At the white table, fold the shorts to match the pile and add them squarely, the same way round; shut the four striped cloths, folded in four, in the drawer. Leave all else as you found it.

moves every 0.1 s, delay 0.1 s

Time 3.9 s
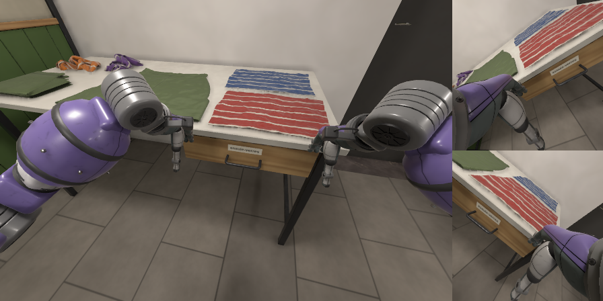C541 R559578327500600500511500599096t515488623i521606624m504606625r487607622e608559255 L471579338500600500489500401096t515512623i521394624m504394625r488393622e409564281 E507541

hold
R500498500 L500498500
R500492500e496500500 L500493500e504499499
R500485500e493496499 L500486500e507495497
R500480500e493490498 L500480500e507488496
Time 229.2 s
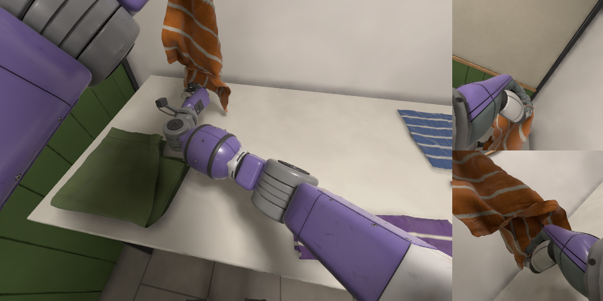C552 R468585382453519586585484550000t515545622i521556625m504555624r487552622e526573284 L483498382494547588600500507000t515455621i521443624m504444623r488445621e463515300 E500552

R517491475500496492500t502510496 L500506503e497500500
R516491475500496492500 L501505503e499499500
R516491475501496492500 L501505503e499498500
R516491476501496493500 L501505503e497499499
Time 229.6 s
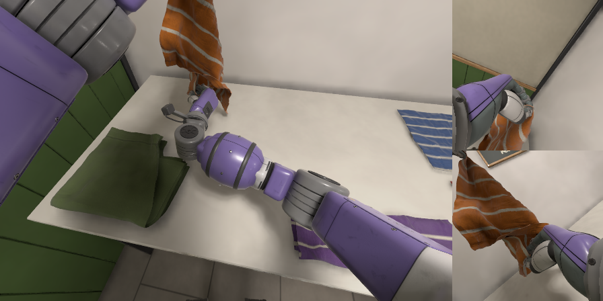C552 R475581371450525583580475555000t515545622i521556625m504555624r487552622e542580282 L483500383494547588600500507000t515455621i521443624m504444623r488445621e462514300 E500552

R520491478500496493500 L500506502
R523491483499496494500 L501507501499501500500
R526492487499497495500 L501508500498501500500
R527492489499497495500e534496496 L501508500498501500500
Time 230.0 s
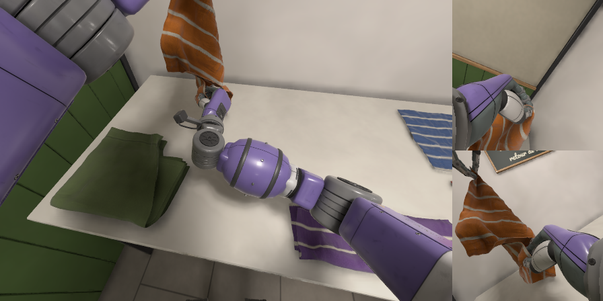C552 R484577362448530580573467560000t515545622i521556625m504555624r487552622e556582280 L483503384494548588600500506000t515455621i521443624m504444623r488445621e461514300 E500552

R527492489499497495500e534493496 L501507500
R527492488499497495500e533493495 L501508500498501500500
R528493488498497495500e533493493 L501509500
R528492489498497495500e533491492 L501508500498501500500
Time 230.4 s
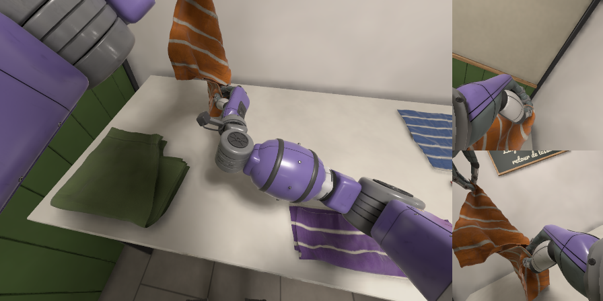C552 R496574357447536577568463563000t515545622i521556625m504555624r487552622e571580278 L484507384496550586600500505000t515455621i521443624m504444623r488445621e460516301 E500552

R527492489499497495500e532489491 L501507500
R528492489499497495500e532488490 L500508500498501500500
R528492489498498495500e532486490 L500509500
R527492490498498495500e530484490 L501508499498500500500
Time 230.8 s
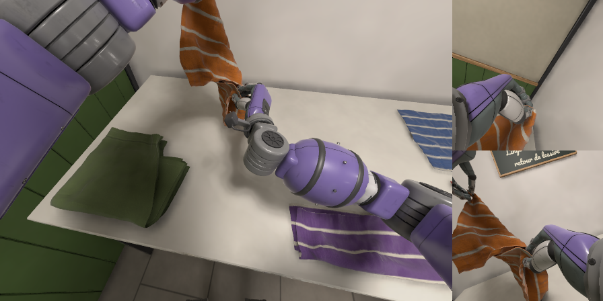C552 R509571352447542574562460567000t515545622i521556625m504555624r487552622e586576274 L484510384497552585600500504000t515455621i521443624m504444623r488445621e460518301 E500552

R527490493498498495500 L502508498498500500500
R528488496498498494500 L503509496498501499500
R528487498498498494500 L503510496498501499500
R529487498498498494500 L503511496497501500500
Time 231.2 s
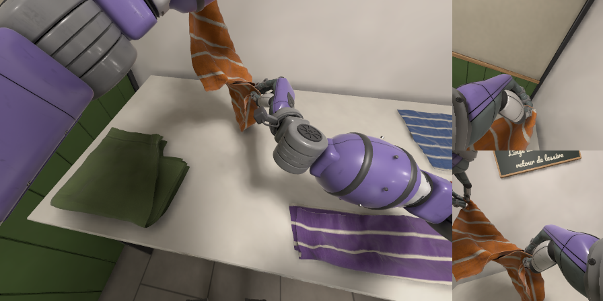C552 R521567349449548571557457570000t515545622i521556625m504555624r487552622e598569269 L485514383498554584600500503000t515454621i521443624m504444623r488445621e459520301 E500552

R528487498498498494500e526474488 L504510496
R528487498498498493500e525472488 L504510495498501500500
R527487499498498493500 L504510495497501500500
R528487499497498493500 L503510496497501500500
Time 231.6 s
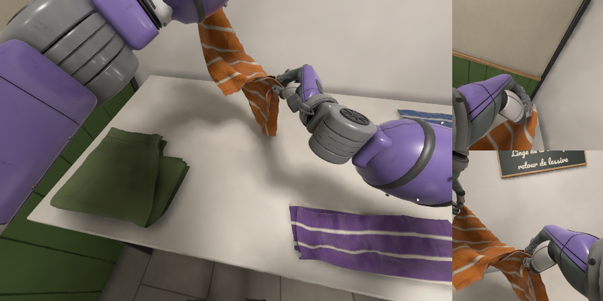C552 R533561348452555568550454573000t515545622i521556625m504555624r487552622e609558264 L486519380499557582600500501000t515454621i521443624m504444623r488445621e458523302 E500552

R528487498497498494500 L504509496498501500500e496497500
R529487498498498494500 L504510496498501500500e493490500
R527486499498498494500 L503510495497501500500e494491500
R527486501497499494500 L503511494e494494500
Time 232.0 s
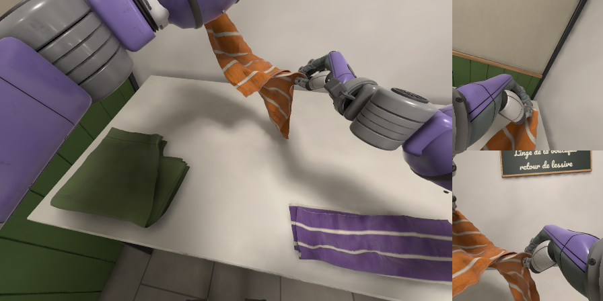C552 R545556347455562564543452576000t515545622i521556625m504555624r487552622e618547256 L488523379500560580600500500000t515454621i521443624m504444623r488445621e457522302 E500552

R527484504497499493500 L504511493498501500500e494495500
R526484506497498493500 L505512493497502500500e495495500
R525482508496498493500 L505510492497502500500e494494499
R524483508496499493500 L505511492498502500500e496495500
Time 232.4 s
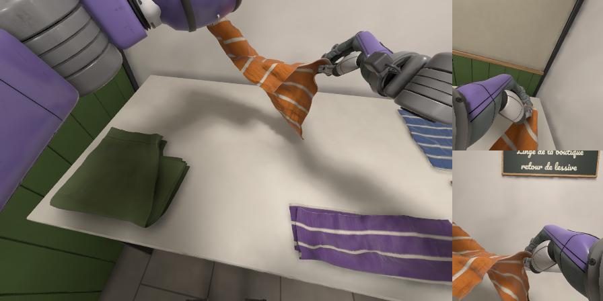C552 R557549349460569560537452579000t515545622i521556625m504555624r487552622e622538250 L490528376501563578600500498000t515454621i521443624m504444623r488445621e454520302 E500552

R524483508496499493500 L506511492498502500500e495496499
R525484508496498493500 L506511492498502500500e498497500
R525483508497498493500 L506510492498502500500e498499500
R525483508497499493500 L505511492497502500500e498499500
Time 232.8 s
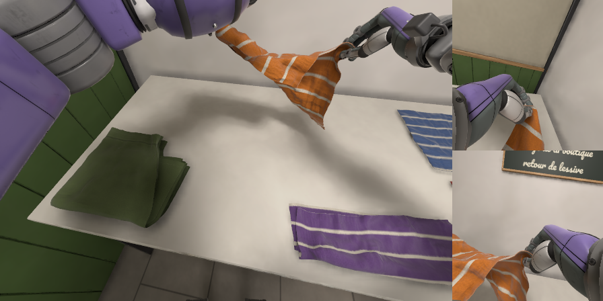C552 R568542352467577555529453583000t515545622i521556625m504555624r487552622e623533248 L493533372503565576600500495000t515454621i521443624m504444623r488445621e453518302 E500552

R521486507497499494500 L504510493e499498500
R515490505497499495500 L503507495499501500500
R508495503 L502504498499501500500
L501501499
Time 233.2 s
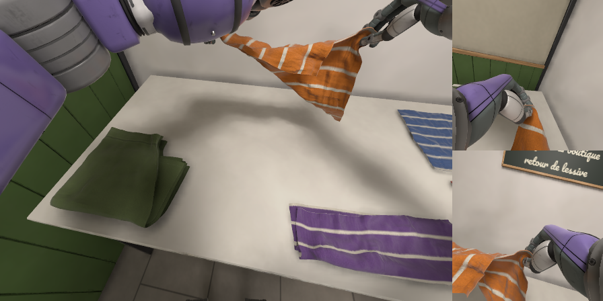C552 R576537355472581551524454586000t515545622i521556625m504555624r487552622e623531248 L494537369505567574600500493000t515454621i521443624m504444623r488445621e452518301 E500552

R500500500
hold
hold
R500500500
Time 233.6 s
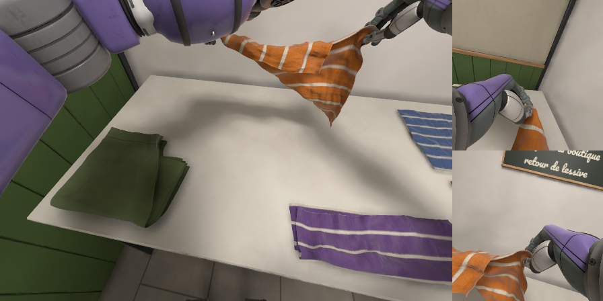C552 R576537355472581551524454586000t515545622i521556625m504555624r487552622e623531248 L495537369505567574600500493000t515454621i521443624m504444623r488445621e452518301 E500552

hold
hold
R498497501 L500502501500501500500
R495492503501500500500 L500505501500502500500
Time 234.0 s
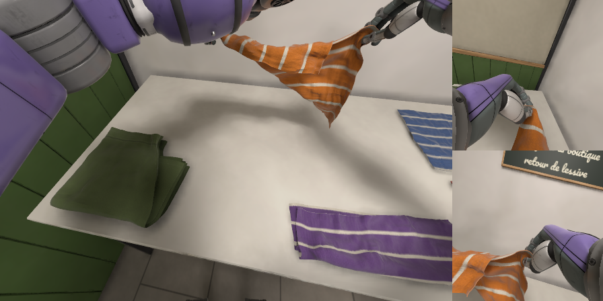C552 R576537355472581551524454586000t515545622i521556625m504555624r487552622e623531248 L495537369505567574600500493000t515454621i521443624m504444623r488445621e452518301 E500552

R492486506 L499508501500503501500
R489481507502500499500 L499511501500504502500
R487478508 L499513501500504502500
R486478508502501500500 L499514501500504502500
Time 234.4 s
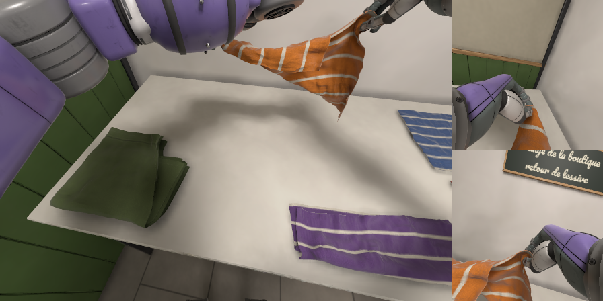C552 R572530358473580553524452585000t515545622i521556625m504555624r487552622e622530253 L495541370508567574599502488000t515454621i521443624m504444623r488445621e450520302 E500552

R486478508502501500500 L499514501500505502500
R486477509502500500500 L499514501501505502500
R487477509502500499500 L500513502501505501500e494503500
R487479508502501499500 L500513502500504501500
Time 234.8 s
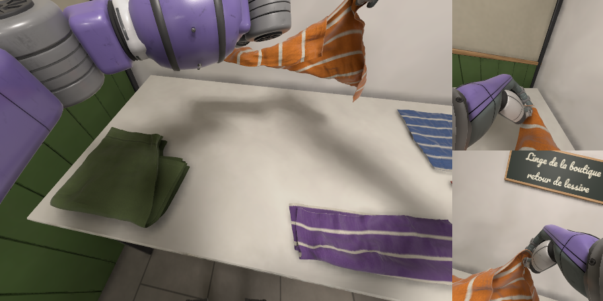C552 R566520362473579555525450583000t515545622i521556625m504555624r487552622e618529262 L494547370511567574598505481000t515454621i521443624m504444623r488445621e447523302 E500552

R485479508503501500500 L500513501500504501500
R484481509e489493517 L500513500500505501500
R483481508502500501500e489489515 L501512501501505500500
R482482508502500501500e488491515 L502512501501504500500
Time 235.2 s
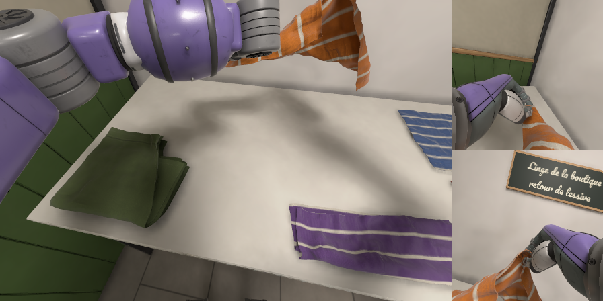C552 R560511365474578557525448582000t515545622i521556625m504555624r487552622e613526269 L495552370515567573596506474000t515454621i521443624m504444623r488445621e444525301 E500552

R482481508503500500500e486493517 L502511501501504500500
R483483509502500500500 L501513500500504500500
R482482509502500501500 L501512500501504499500
R481480508502500501500 L502510501501505499500
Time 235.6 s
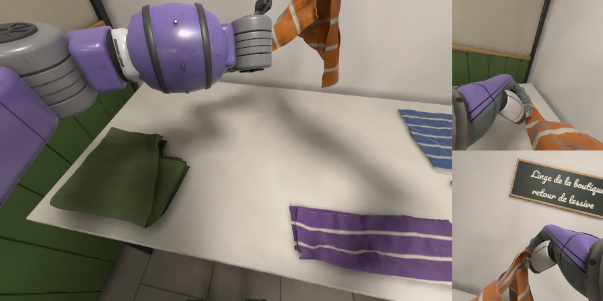C552 R552503369473575560526446580000t515545622i521556625m504555624r487552622e607523277 L496558371519566573595507469000t515454621i521443624m504444623r488445621e442528301 E500552

R482482508502500500500 L502512501501505500500
R483483508502500500500 L502512501501504500500
R485485507502500501500 L501510500501503500500
R489489505 L501508500500503500500
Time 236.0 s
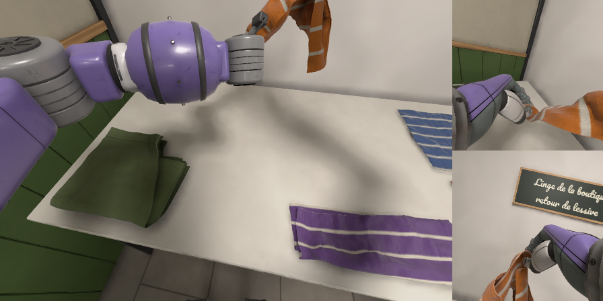C552 R544496373473574562526444579000t515545622i521556625m504555624r487552622e600519283 L497563371525565572593507463000t515454621i521443624m504444623r488445621e440532301 E500552

R494492503 L501505500500502500500
R498497501501500500500
L500500500
hold
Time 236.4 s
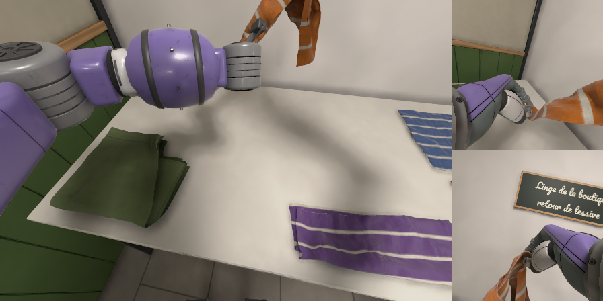C552 R542493374472573563526443578000t515545622i521556625m504555624r487552622e596517286 L497564371526564572592507461000t516454621i521443624m504444623r488445621e439533301 E500552

hold
hold
hold
hold
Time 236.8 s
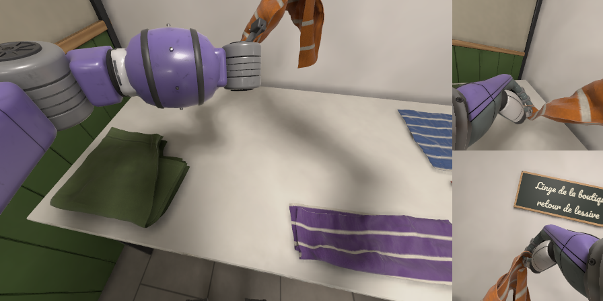C552 R542493374472573563526443578000t515545622i521556625m504555624r487552622e596517285 L497564371526564572592507461000t516454621i521443624m504444623r488445621e439533301 E500552

hold
Lt501496499i500505499
Lt501498500i500504499m500500501
Lt500499500i500503499m500499501r500499500
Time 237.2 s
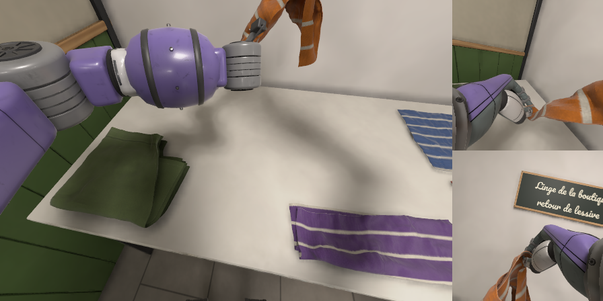C552 R542493374472573563526443578000t515545622i521556625m504555624r487552622e596517285 L497564371526564572592507461000t516455621i521443624m504444624r488445621e439533301 E500552

Lt500505502i499500500m500497501r500496500
Lt499511503i500497501m500496501r500494500
Lt499512503i500496501m500496501r500494500
hold
